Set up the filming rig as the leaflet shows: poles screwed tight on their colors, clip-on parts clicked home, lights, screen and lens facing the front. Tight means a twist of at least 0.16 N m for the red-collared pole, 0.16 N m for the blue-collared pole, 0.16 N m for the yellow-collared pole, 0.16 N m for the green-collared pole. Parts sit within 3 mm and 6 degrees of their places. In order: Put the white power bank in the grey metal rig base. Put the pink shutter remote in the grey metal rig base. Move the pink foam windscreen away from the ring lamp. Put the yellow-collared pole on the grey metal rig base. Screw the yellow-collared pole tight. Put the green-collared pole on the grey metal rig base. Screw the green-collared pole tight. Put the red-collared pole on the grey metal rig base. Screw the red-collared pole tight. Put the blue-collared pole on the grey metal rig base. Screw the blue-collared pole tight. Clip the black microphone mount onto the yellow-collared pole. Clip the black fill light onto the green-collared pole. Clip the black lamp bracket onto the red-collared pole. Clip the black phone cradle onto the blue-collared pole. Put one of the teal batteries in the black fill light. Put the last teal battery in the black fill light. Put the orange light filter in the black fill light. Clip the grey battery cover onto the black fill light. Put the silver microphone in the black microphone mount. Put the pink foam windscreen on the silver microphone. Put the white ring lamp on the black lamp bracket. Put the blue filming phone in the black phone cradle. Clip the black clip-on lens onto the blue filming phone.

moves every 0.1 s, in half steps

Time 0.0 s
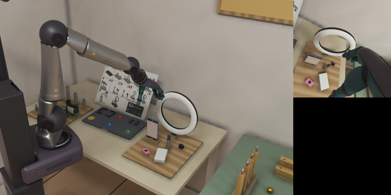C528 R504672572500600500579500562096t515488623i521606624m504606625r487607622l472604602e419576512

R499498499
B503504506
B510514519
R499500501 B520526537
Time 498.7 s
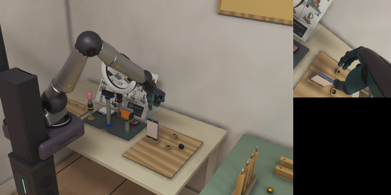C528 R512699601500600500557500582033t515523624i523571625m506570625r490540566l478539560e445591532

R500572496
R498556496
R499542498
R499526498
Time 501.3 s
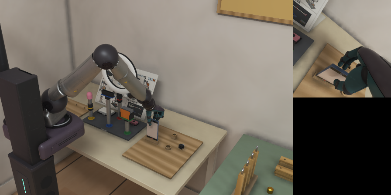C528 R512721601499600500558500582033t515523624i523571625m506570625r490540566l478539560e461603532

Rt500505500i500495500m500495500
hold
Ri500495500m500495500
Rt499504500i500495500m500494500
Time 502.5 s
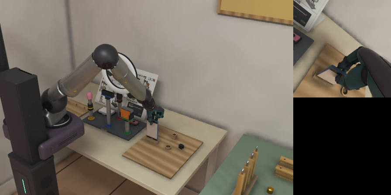C528 R512721601499600500558500582006t515533625i524553626m506554626r490540566l478539560e461603532

Rt501510497i499498498m500496497r500500498l500500498
Rt501515495i499497497m500494497r500500497l501500497
Rt501515495i499495498
R497492499t501513496m499493497r500500497l501501497
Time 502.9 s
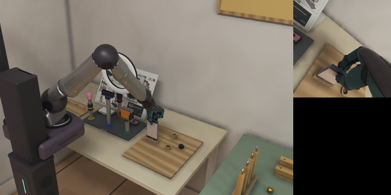C528 R512721601499600500558500582004t515536624i524554625m507554625r490540563l479539557e461603532

R497484499r500500497
R499472498l501500498
R499464498r500500497l500500498
R499458498
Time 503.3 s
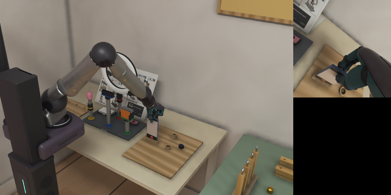C528 R512717600499600500558500582004t515535624i524554625m506554626r490540560l479540554e458601532

R497456499r500501497l500500498
R497458499
R497466499l500501498
Rr500501499
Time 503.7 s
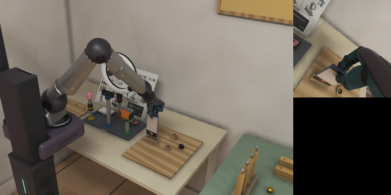C528 R512710600499600500558500582004t515535624i524554625m506554626r490541557l479540552e454597532

R497490499
hold
Rr499501499l500501499
hold
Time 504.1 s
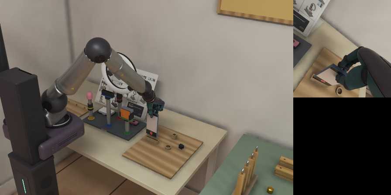C528 R512710600499600500558500582004t515535624i524554625m506554626r490542556l478541551e454597532

hold
R498480501
R498460501
R495434503
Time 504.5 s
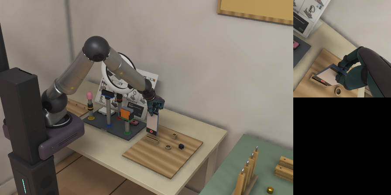C528 R512706601499600500558500582004t515535624i524554625m506554626r490542556l478542551e452595532

R487416505
R478398509
R466388517502498499500
R454384524
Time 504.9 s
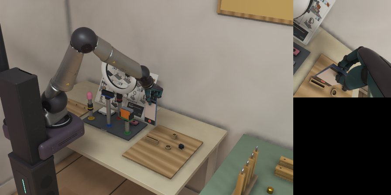C528 R508689603500600501557499582003t515535624i524554625m506554626r490542556l478542551e441587533

R440388533
R429396541500498500500
R418406547500496500500
R410416553500496500500
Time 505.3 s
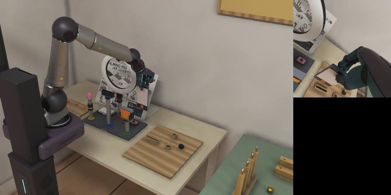C528 R496671610501600501556499583003t515535624i524554625m506554626r490542556l478542551e423579538

R404424554500496500500
R399436557500496500500
R396444560500494500500
R393452562500494500500e356502588
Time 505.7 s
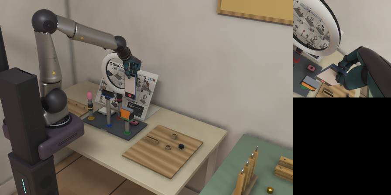C528 R479661621501600501554499584003t515536624i524554625m506554626r490542556l478542551e401575548

R393454562502494499500e361514576
R394460561e383518544
R398466559502496499500e415516505
R406478553e444510484
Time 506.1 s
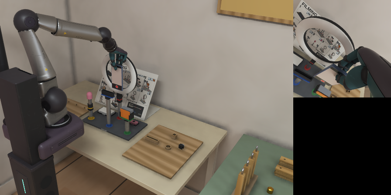C528 R460654632502600501552498586003t515536624i524554625m506554626r490542556l478542551e380577558

R417490545500498500500e468506476
R433508537500498500500e490502476
R449522528e507498478
R469532518e519496484
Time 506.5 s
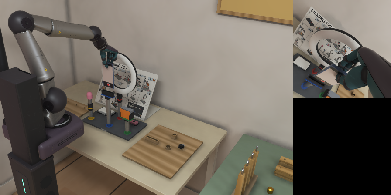C528 R449656638503600501551498586003t515536624i524554625m506554626r490542556l478542551e376578554

R484532508e523494488
R494520501
hold
hold
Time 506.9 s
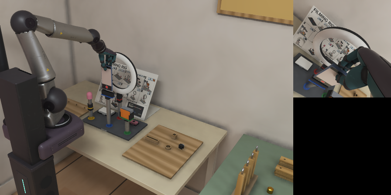C528 R448660639502600501551498586003t515536624i524554625m506554626r490542556l478542551e379577552

hold
hold
hold
R504500498
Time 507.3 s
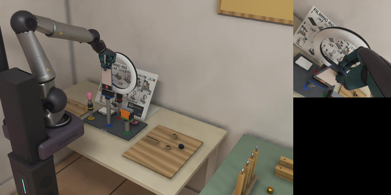C528 R448660639502600501551498586003t515536624i524554625m506554626r490542556l478542551e379577552

R505500497
hold
hold
hold
hold
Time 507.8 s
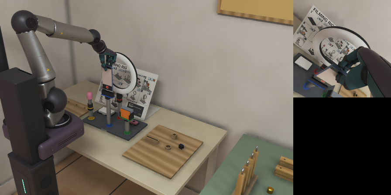C528 R448660639502600501551498586003t515536624i524554625m506554626r490542556l478542551e380577552

R499504498
R498508496
R498510496e514496493
R501508497e518496491
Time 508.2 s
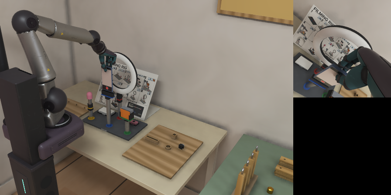C528 R448661639502600501551498586003t515536624i524554625m506554626r490542556l478542551e381577552

R501508497
R501508497
R499508498
R499508498
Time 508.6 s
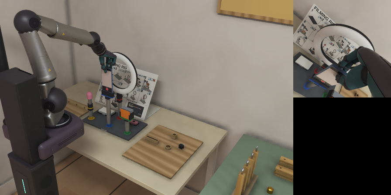C528 R448663639502600501551498586003t515536624i524554625m506554626r490542556l478542551e383577551

hold
hold
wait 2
R501504497
R501508497
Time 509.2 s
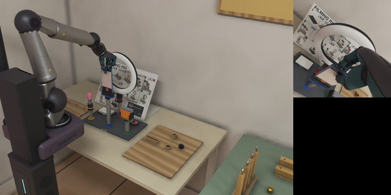C528 R448664639502600501551498586003t515536624i524554625m506554626r490542556l478542551e384576551

R501512497
R501512497
R501512497502498499500
R501512497
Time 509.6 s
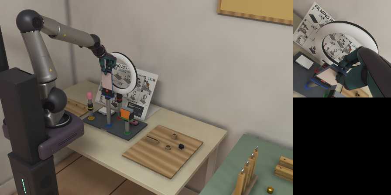C528 R448666639502600501551498586003t515536624i524554625m506554626r490542556l478542551e386576551

R503512496
R501512497501500502500
hold
hold
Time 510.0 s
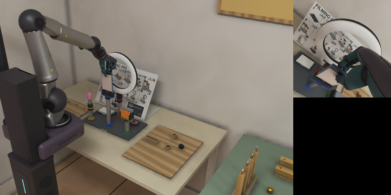C528 R448668639502600502550497586003t515536624i524554625m506554626r490542556l478542551e388576551

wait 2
R501500497t500507498i499497499m500497499
Rt500501500i500499500m500499500
Rt500498500i500502500m500502500
Rt500496500i500504500m500504500
Rt500492500i501510500m500512499r500499502l500499501
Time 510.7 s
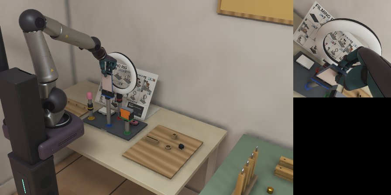C528 R448669639502600502550497586008t515533624i524556625m506556626r490542556l478542551e388576551

Rt500494500i500509500m500510499r501497503l501498505
Rt500498500m500506500r500499506l500499504
Ri499502500m500501500r500499504l501498504
R501494497l501499504
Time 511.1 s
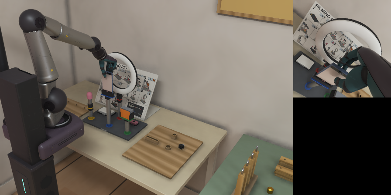C528 R448669639502600502550497586022t515528625i524565625m506565625r490540561l478540555e388576551

R501488497r500500502l501499504
R502478499r500500502
R502468499r500500502
R499462498r500500502l500500501
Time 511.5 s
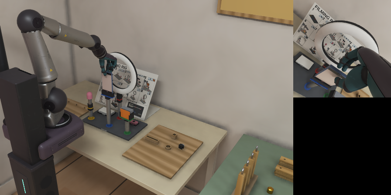C528 R448666639502600502550497586022t515529625i523565625m506565625r490540564l479539559e386576551

R501462497r500500502
R501466497
R501474497
R501482497
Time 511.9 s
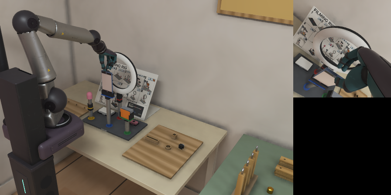C528 R448660639502600502550497586022t515529625i523565625m506565625r490540566l479539560e381577551

hold
hold
hold
hold
Re506498495
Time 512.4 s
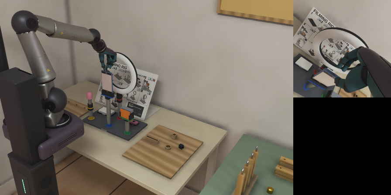C528 R448659639502600502550497586022t515529625i523565625m506565625r490540566l479539560e381577550

Re516496487
Re524496481
Re526496480
Re525496483
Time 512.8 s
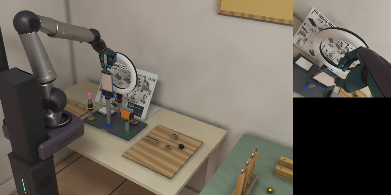C528 R448659639502600502550497586022t515529625i523565625m506565625r490540566l479539560e384576548

Re521496485
Re520498485
hold
Re519498488
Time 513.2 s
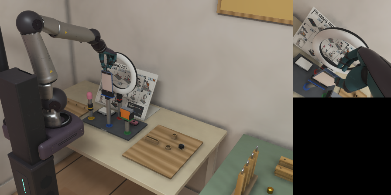C528 R448659639502600502550497586022t515529625i523565625m506565625r490540566l479539560e387576545

hold
Re519498488
hold
Re517500489
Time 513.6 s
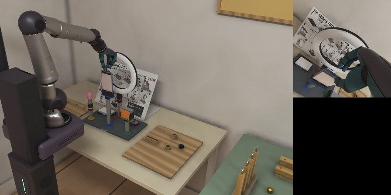C528 R448659639502600502550497586022t515529625i523565625m506565625r490540566l479539560e390576544

hold
Re517500489
hold
Re516500492
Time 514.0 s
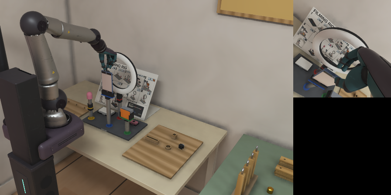C528 R448659639502600502550497586022t515529625i523565625m506565625r490540566l479539560e393576542

hold
Re516500492
hold
Re515500490
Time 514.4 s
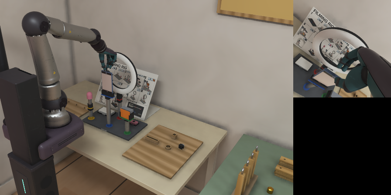C528 R448659639502600502550497586022t515529625i523565625m506565625r490540566l479539560e395576541

R497492490
R491484482
R484472470
R480464461
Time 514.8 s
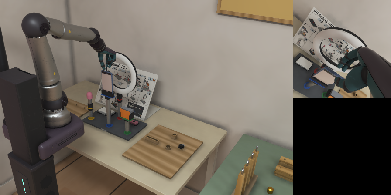C528 R447656637502600502550497586022t515529625i523565625m506565625r490540566l479539560e395576537

R478462457
R479466459
R483472466
R486478473
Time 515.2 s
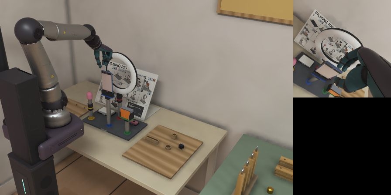C528 R443650630502600502550497586022t515529625i523565625m506565625r490540566l479539560e392578527

R492484484
hold
hold
hold
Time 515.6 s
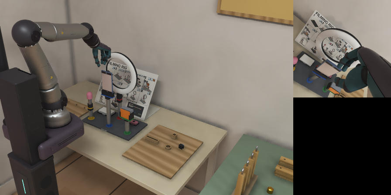C528 R442649628502600502550497586022t515529625i523565625m506565625r490540566l479539560e391579524

hold
B503494500
B509482500
R505500497500500500500 B516468500
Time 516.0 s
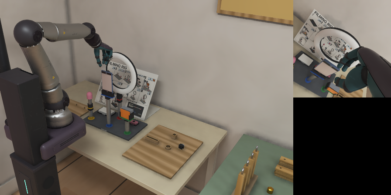C528 R446648627502600502550497586022t515529625i523565625m506565625r490540566l479539560e394579524

B521458500
B523455500
B520460500
B514472500
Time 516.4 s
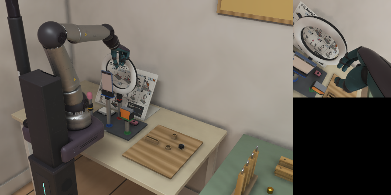C528 R468649624502600502550497586022t515529625i523565625m506565625r490540566l479539560e414579520

B506488500
hold
hold
hold
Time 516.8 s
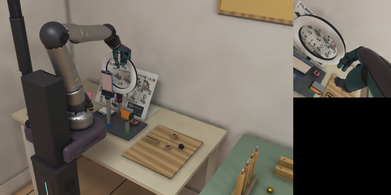C528 R468648624502600502550497586022t515529625i523565625m506565625r490540566l479539560e417579520

hold
hold
hold
hold
R511508495500506500500t500495500i500504500m500505500
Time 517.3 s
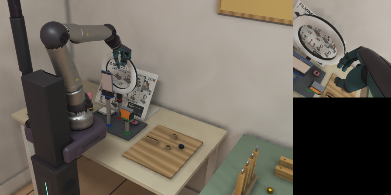C528 R468649624502600502550497586022t515529625i523565625m506565625r490540566l479539560e417579520

R522520491500512500500t500488500i500512500m500512500
R536532486500522500500i500511500
R545540486500528500500
R556548487500538500500
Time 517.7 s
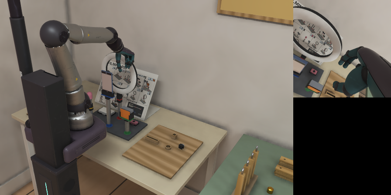C528 R473653622502600502559497580044t515518625i523577625m506576625r490540566l479539560e417579523

R563550488500544500500
R569552489500548500500
R571552490500550500500
R571550495500552500500
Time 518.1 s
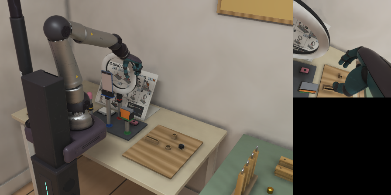C528 R484662620502600501579498561045t515517624i523577625m506577625r490540566l479539560e418576533

R571548495500554500500
R571546497500554500500
R568546497500554500500
R566544497499556498500
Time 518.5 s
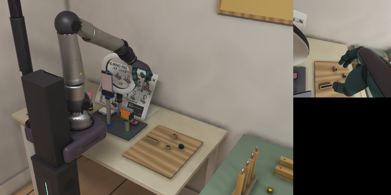C528 R497670620501600500594499533045t515517624i523577625m506577625r490540566l479539560e425575546

R565544496501556497500
R563542495501556497500
R562542493502558499500
R559542492500558500500
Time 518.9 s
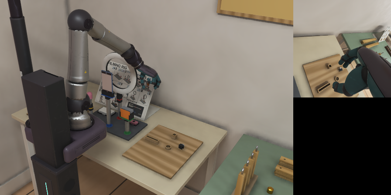C528 R508678619502600499600498500045t515517624i523577625m506577625r490540566l479539560e435577558

R557542493500558500500
R554542490500558500500
R553540489500560500500
R549540486500560500500
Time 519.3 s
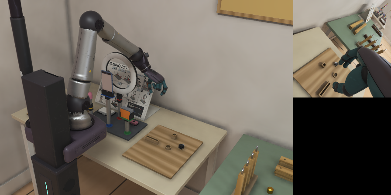C528 R517685618501600499594499466045t515517624i523577625m506577625r490540566l479539560e443581571

R545540483500560500500
R544542480500560500500
R541542479500560500500
R540542477502560499500
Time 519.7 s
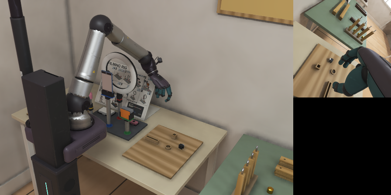C528 R525693615500600499575499434045t515517624i523577625m506577625r490540566l479539560e452588583

R536542475502560499500
R533542472500560500500
R532542470500560500500
R529544469500560500500
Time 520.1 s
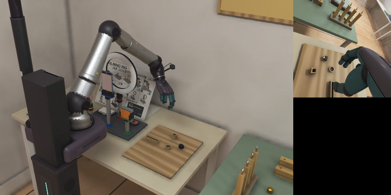C528 R531700611500600499547499412045t515517624i523577625m506577625r490540566l479539560e460596591

R527544466500560500500
R525544465500560500500
R524544463502560499500
R523546461502560499500
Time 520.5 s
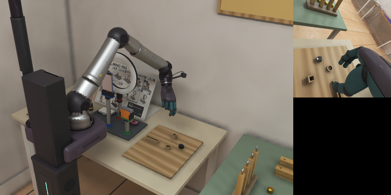C528 R536708605500600499513499401045t515517624i523577625m506577625r490540566l479539560e469605595

R524546459502560499500e561552500
R524548459501560502500
R523550457501558502500
R525552458500558500500
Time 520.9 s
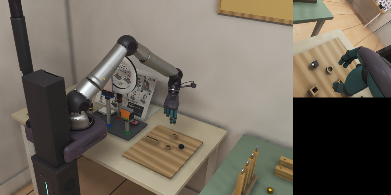C528 R540716598500600499477499403045t515517624i523577625m506577625r490540566l479539560e479614595

R527554457502556499500
R530556458502554499500
R533558458502550499500
R534558465500544500500
